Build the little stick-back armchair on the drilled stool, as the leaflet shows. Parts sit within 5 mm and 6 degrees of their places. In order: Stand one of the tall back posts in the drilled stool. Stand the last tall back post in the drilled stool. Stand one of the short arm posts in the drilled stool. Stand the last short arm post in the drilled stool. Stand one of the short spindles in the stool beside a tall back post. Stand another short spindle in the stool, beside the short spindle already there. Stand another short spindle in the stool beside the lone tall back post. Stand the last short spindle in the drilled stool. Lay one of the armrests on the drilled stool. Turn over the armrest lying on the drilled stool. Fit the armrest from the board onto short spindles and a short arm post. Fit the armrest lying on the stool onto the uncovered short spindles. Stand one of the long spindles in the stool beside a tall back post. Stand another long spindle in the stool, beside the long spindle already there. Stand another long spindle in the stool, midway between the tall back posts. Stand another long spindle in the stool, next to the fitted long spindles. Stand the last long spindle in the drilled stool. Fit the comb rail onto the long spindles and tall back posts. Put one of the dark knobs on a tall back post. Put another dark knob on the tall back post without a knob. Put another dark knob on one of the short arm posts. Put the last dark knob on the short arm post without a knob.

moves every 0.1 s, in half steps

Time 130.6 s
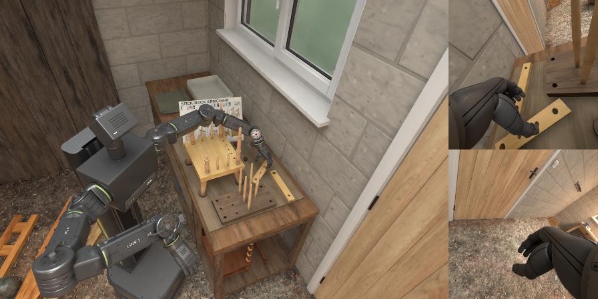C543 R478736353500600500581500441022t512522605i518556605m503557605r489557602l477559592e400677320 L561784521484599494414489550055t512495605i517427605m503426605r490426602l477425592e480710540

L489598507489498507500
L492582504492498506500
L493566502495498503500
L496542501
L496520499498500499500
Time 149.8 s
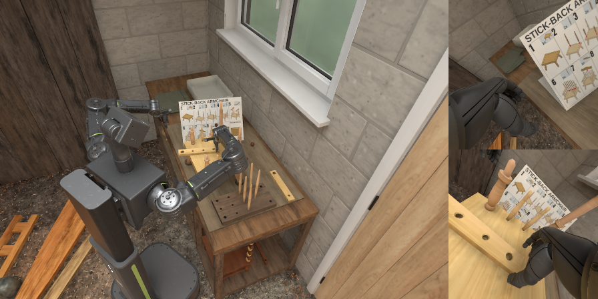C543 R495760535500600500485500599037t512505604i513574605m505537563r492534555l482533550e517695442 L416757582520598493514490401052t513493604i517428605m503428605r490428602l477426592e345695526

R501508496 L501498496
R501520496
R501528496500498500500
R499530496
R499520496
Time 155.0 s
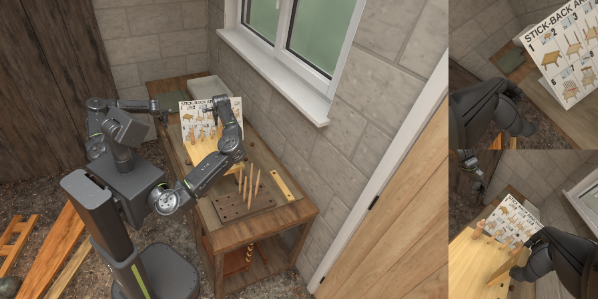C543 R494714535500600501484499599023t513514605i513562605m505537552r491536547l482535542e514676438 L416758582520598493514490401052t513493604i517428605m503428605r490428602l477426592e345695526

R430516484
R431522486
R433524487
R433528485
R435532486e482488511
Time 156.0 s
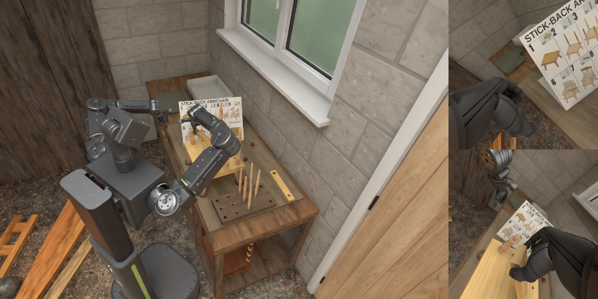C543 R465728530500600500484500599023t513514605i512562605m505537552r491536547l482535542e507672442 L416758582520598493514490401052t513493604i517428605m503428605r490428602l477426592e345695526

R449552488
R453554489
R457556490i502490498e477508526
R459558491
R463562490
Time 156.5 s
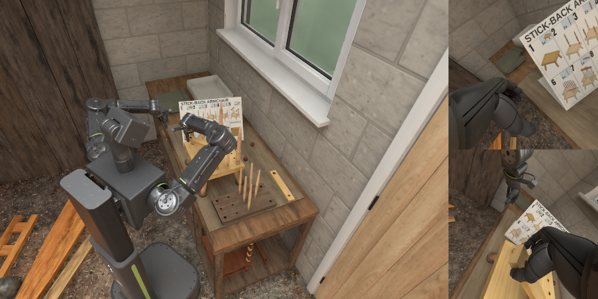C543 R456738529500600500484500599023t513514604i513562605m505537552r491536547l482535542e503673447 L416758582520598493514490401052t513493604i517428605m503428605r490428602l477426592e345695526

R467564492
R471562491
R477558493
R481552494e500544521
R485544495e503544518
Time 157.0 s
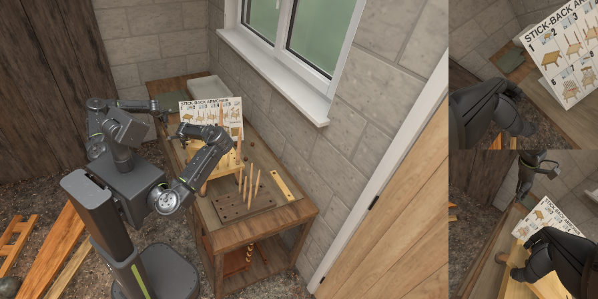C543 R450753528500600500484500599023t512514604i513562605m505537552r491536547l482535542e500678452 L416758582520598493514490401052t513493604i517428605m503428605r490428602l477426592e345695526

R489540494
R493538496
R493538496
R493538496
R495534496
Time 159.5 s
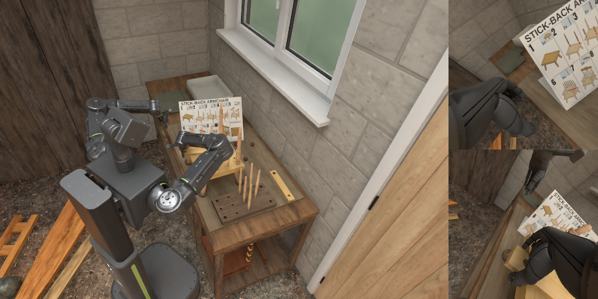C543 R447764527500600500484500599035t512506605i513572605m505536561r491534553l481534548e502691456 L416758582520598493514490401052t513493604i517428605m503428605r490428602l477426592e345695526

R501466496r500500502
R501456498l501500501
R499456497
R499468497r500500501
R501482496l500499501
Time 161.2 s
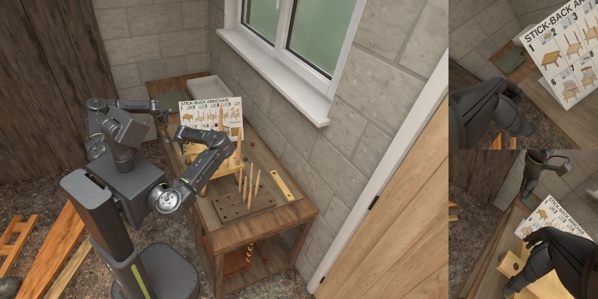C543 R448756527500600500484500599081t512490603i517589604m503582606r489579604l476574592e502686454 L416758582520598493514490401052t513493604i517428605m503428605r490428602l477426592e345695526

Rr500511498l501513494
Rm500503500l501506497
R507496492
R521488481
R544476466
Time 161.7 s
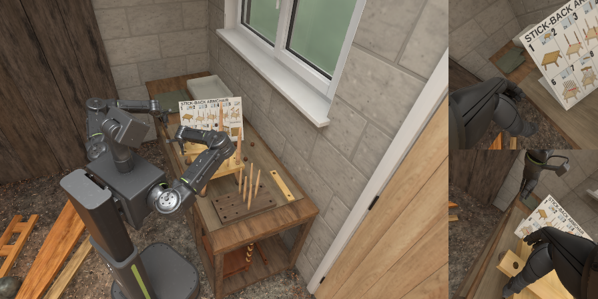C543 R449756526500600500484500599081t512490603i517589604m503590605r489589602l476587586e503686453 L416758582520598493514490401052t513493604i517428605m503428605r490428602l477426592e345695526

R570464447e555470440
R580462440
R570468445
R549478459
R526488477
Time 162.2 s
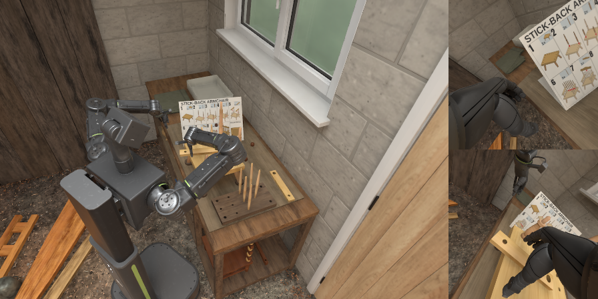C543 R462749516500600501484499599081t512490603i517589604m503590605r489590602l476588586e515681440 L417757582520598493514490401052t513493604i517428605m503428605r490428602l477426592e345695526

hold
hold
hold
hold
B500500501
B498499508
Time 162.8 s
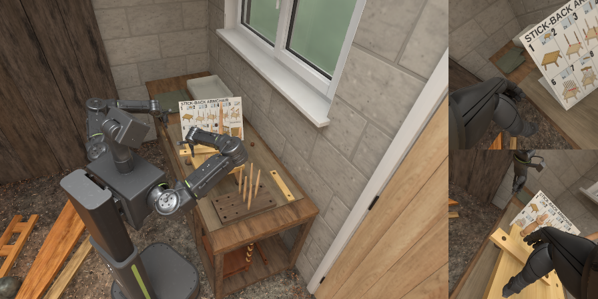C543 R464749515500600500484500599081t512490603i517589604m503590605r489590602l476588586e515680439 L416758582520598493514490401052t513493604i517428605m503428605r490428602l477426592e345695526

B495496523
B492493541
B490490555
B488489564
B487488568
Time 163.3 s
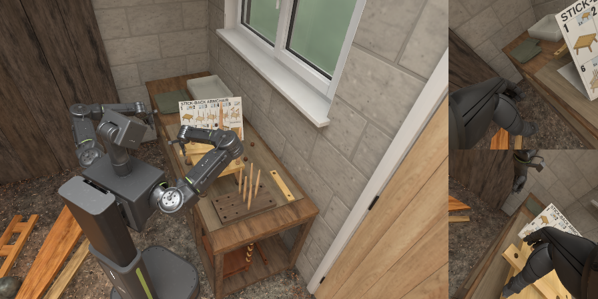C543 R447749517500600500469500595081t512490603i517589604m503590605r489590602l476588586e511680449 L391757576521598496529490405052t513493604i517428605m503428605r490428602l477426592e328695510

B487488566
B489490559
B491492546
B494495530
hold
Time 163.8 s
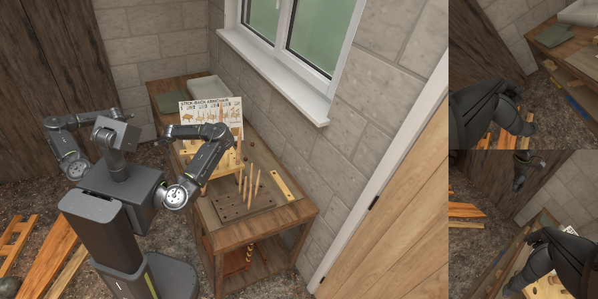C543 R427749516500600500452500588081t512490603i517589604m503590605r489590602l476588586e502680461 L360757562522598500546490412052t513493604i517428605m503428605r490428602l477426592e312695486

hold
hold
hold
hold
hold
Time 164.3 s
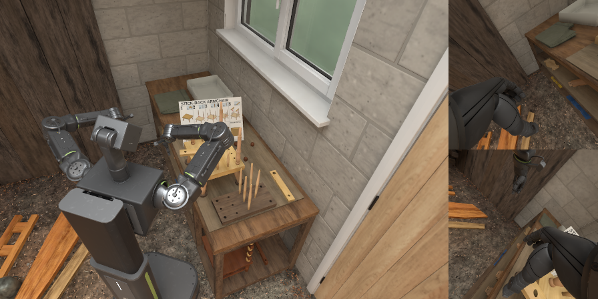C543 R427749516500600500452500587081t512490603i517589604m503590605r489590602l476588586e502680462 L360758562521598500547490412052t513493604i517428605m503428605r490428602l477426592e312695486

R501504496 L501504496
R503520499e499522502 L503518499e503518503
R503536499e499538502 L503536499e503536503
R501546498e499550502 L501546498e503548503
R501542498e498548499 L501542498e502548501
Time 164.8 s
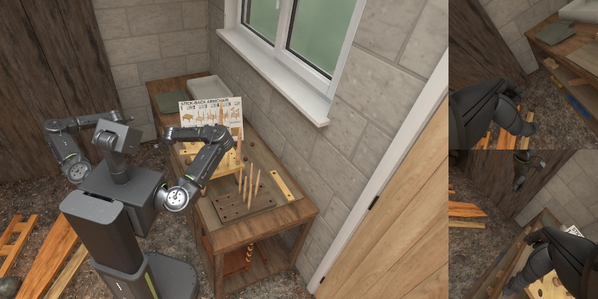C543 R427754516500600500452500587081t512490603i517589604m503590605r489590602l476588586e502685462 L360763562521598500547490412052t513493604i517428605m503428605r490428602l477426592e312700486

R501528496 L501526496e500536500
L501510496e502514501
R501502496 Le503502503
hold
hold
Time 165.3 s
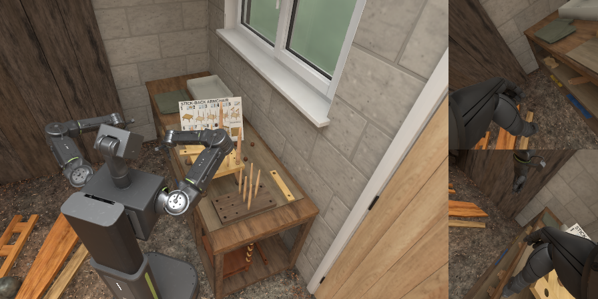C543 R427757516500600500452500587081t512490603i517589604m503590605r489590602l476588586e502689462 L360766562521598500547490412052t513493604i517428605m503428605r490428602l477426592e312704486

hold
hold
R511480491502506501500t500508501i500496501m500496500r500495500l500497502
R526462485501514503500t500513501i500491501m500490500r500489500l500493504
R546446473503526503500t500513501i500487501m500489500r500487500l501491504
R565442462503536505500t500505500i500490500m500489500r500494500l501491504
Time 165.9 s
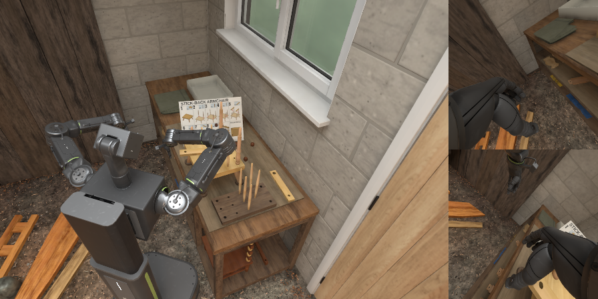C543 R431753514499600501458499591066t513501605i517579606m503581605r489580602l476581589e505686458 L360766562521598500547490412052t513493604i517428605m503428605r490428602l477426592e312704486

R575438455504544506500t500504500i500496500m500495500r500495500l500497501
R580438452504546508500t500502500i500498500m500495500r500497500l500497501e554466429
R582438453504548506500t500506500m500499500
R584438453504548506500t500501500m500498500
R588440455504548506500t500503500
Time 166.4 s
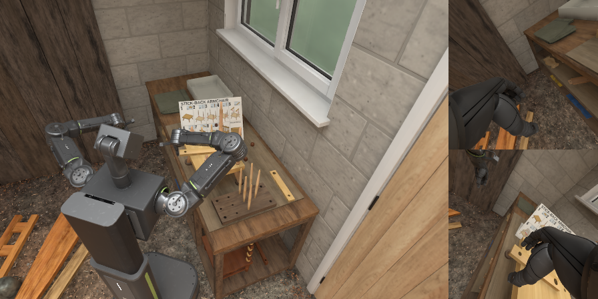C543 R447740505495600506490494599055t513507605i517574606m503575605r489575602l478573592e517680444 L360766562521598500547490412052t513493604i517428605m503428605r490428602l477426592e312704486

R594442456503546505500t500498500
R606450458502546507500e551496411
R616456459503546505500e553506408
R627466465501542504500e553520406
R633476471501540504500e553536408
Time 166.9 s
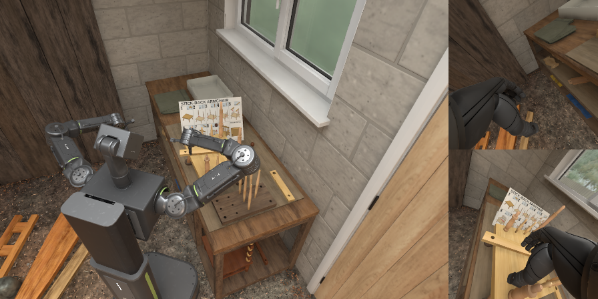C543 R469730497493599511523491597056t512505605i517574606m503574605r489575602l478573592e528680425 L360766562521598500547490412052t513493604i517428605m503428605r490428602l477426592e312704486

R638486477499536504500e547546412
R639492479499534504500e541554417
R638494481499532504500e535556423
R638494481499532502500e529556429
R638494481499532502500e523552436
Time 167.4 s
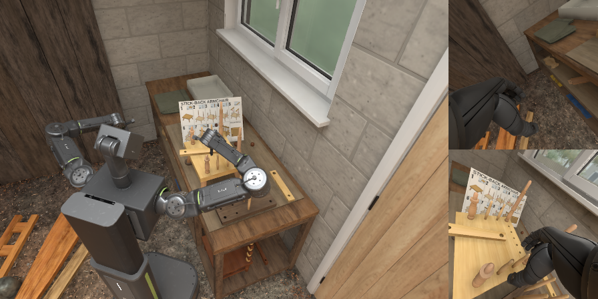C543 R498727493492599512546493588056t512505605i517574606m503574605r489575602l478573592e537691406 L360766562521598500547490412052t513493604i517428605m503428605r490428602l477426592e312704486

R640496482499532502500e516548442
R640496484501532504500
R640496482499532502500
R640496482499532502500
R638494481499530502500
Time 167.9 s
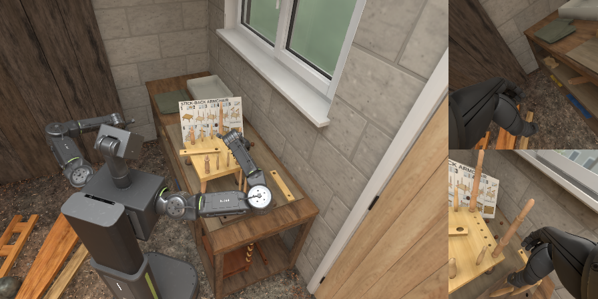C543 R527726490492599514566494575056t512505605i517574606m503574605r489575602l478573592e540701396 L360766562521598500547490412052t513493604i517428605m503428605r490428602l477426592e312704486

R638494481499532502500
R638494481501532503500
R640494482501532503500
R640496484499532502500e499496502
R640496484499532502500e499488510
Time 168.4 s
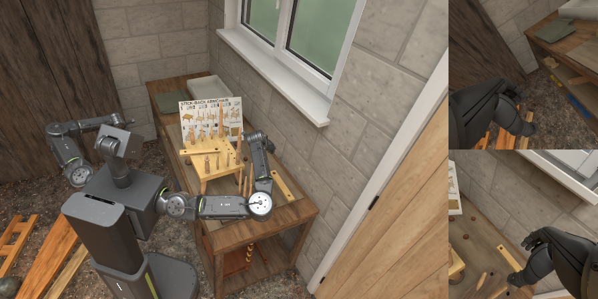C543 R556725487492598516581497559056t512505605i517574606m503574605r489574602l478573592e540705393 L360766562521598500547490412052t513493604i517428605m503428605r490428602l477426592e312704486

R638496483499532502500e498482514
R638502483501532503500
R633516486501530503500
R618548493499526502500
R596578503500520500500
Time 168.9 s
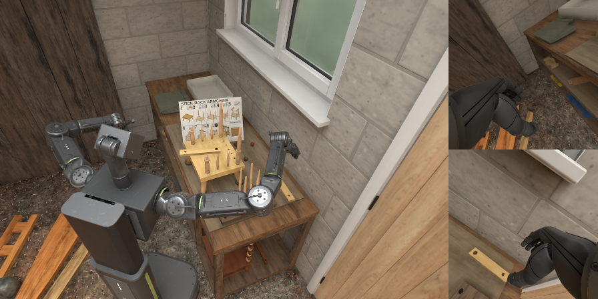C543 R585728484492598518592500540056t512505605i517574606m504574605r489574602l478573592e540702397 L360766562521598500547490412052t513493604i517428605m503428605r490428602l477426592e312704486

R563608512501514498500
R536624518
R517632520
R510634522e502534532
R506636521e502538539
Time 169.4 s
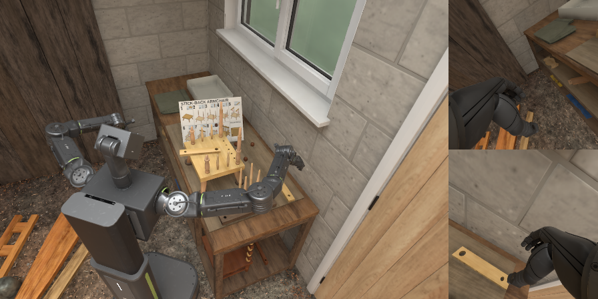C543 R594753488494598518594500534056t512505605i517574606m504574605r489574602l478573592e541706404 L360766562521598500547490412052t513493604i517428605m503428605r490428602l477426592e312704486

R505638523500500500500e499536550
R503638522
R503638522
R504636520
R503632518
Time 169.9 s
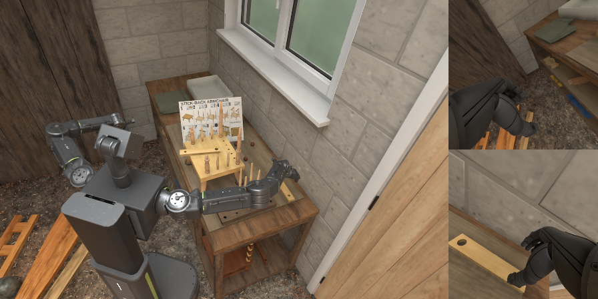C543 R595782493493598518594500534056t512505605i517574606m504574605r489574602l478573592e540714415 L360766562521598500547490412052t513493604i517428605m503428605r490428602l477426592e312704486

R503614511
R500588506
R497554501
hold
hold
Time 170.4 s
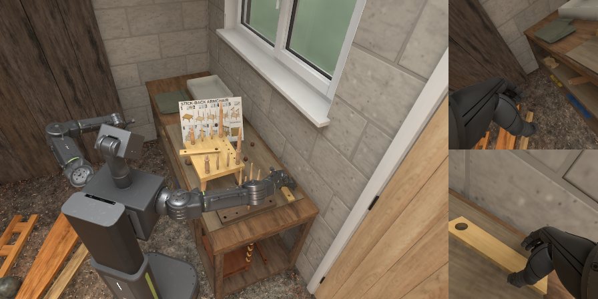C543 R595799495493598518594500534056t512505605i517574606m504574605r489574602l478573592e537723423 L361766562521598500547490412052t513493604i517428605m503428605r490428602l477426592e312704486

R499500497
hold
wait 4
R496496499
hold
R496498499
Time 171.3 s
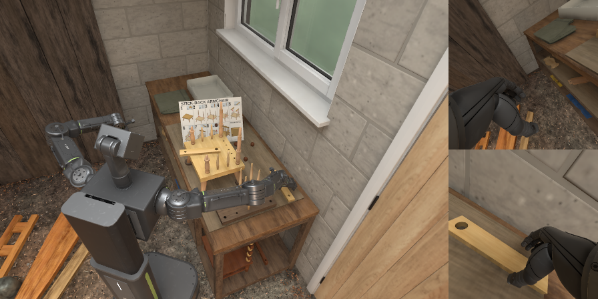C543 R595799495494598518594500534056t512505605i517574606m504574605r489574602l478573592e537723423 L360766562521598500547490412052t513493604i517428605m503428605r490428602l477426592e312704486

hold
hold
R498508499
R497518501500498500500
R497526501
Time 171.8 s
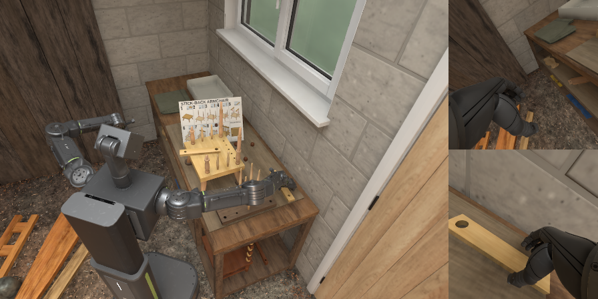C543 R595801495493598518594500535056t512505605i517574606m504574605r489574602l478573592e537724424 L360766562521598500547490412052t513493604i517428605m503428605r490428602l477426592e312704486

R497528501
hold
R498508499
hold
Rt500502500i500499500m500497500r500497500l499500499
Rt500504500i500496500m500495500r500495500l499498499
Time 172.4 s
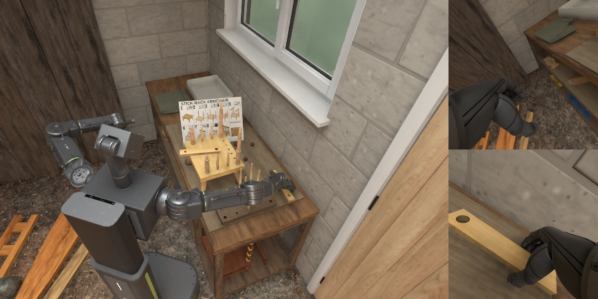C543 R595805496493598518594500535056t512505605i517574606m504573605r489574602l478572592e536727426 L360766562521598500547490412052t513493604i517428605m503428605r490428602l477426592e312704486

Rt500504500m500495500r500495500
Rt500504500i500496500m500495500r500495500
Rt500504500i500496500m500495500r500495500l500497500
Rt500504500i500496500m500495500r500495500l500494500
Rt500504500i501495500m500495500r500495500
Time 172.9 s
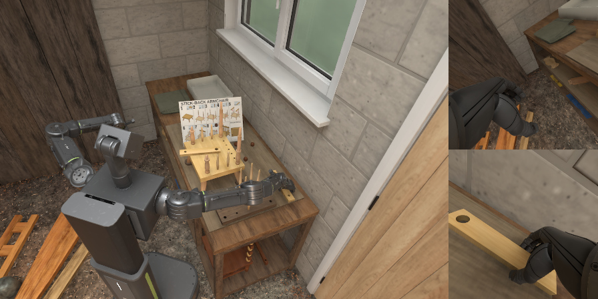C543 R595805496493598518594500535043t513511605i517568606m504565606r489566602l477567592e536727426 L360766562521598500547490412052t513493604i517428605m503428605r490428602l477426592e312704486

Rt500504500i501495500m500494500r500495500l500496500
Rt500504500i500495500m500494500r500495500l500495500
Rt500499500i500494500m500500499r500495500l500495500
Ri500494500m500501499r500501500l500495500
Rt500505499i500498499m500497499r501500500l500496500
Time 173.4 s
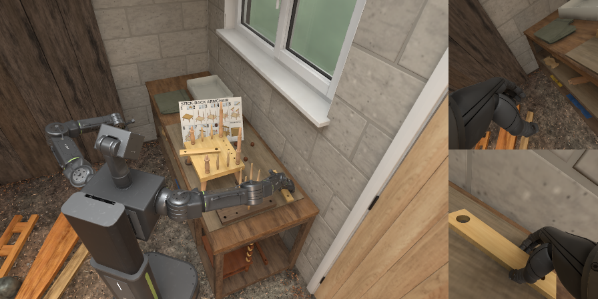C543 R595805496493598518594500535038t513510605i518561606m504562605r489560602l477560592e536727426 L360766562521598500547490412052t513493604i517428605m503428605r490428602l477426592e312704486

Rt500515498i500495499m500495500r500499500
Rt501523496i499492498m500493499
R499494497t501524495i499490498m500493498r500497500
R499478497i500488498m500492498
R494456498i500488497r500497499l501498500
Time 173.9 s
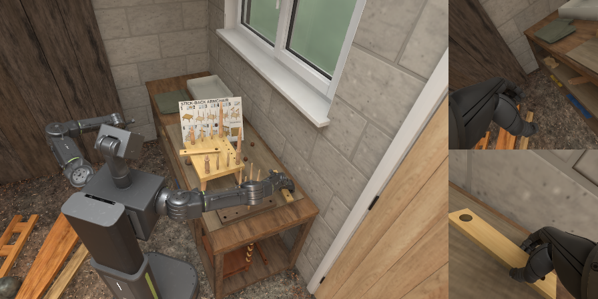C543 R595804496493598518594500535035t514514605i517561606m503561606r489560602l476558592e536726425 L360766562521598500547490412052t513493604i517428605m503428605r490428602l477426592e312704486

R478428503r500497499
R460408508
R443394515
R431386518
R429384519
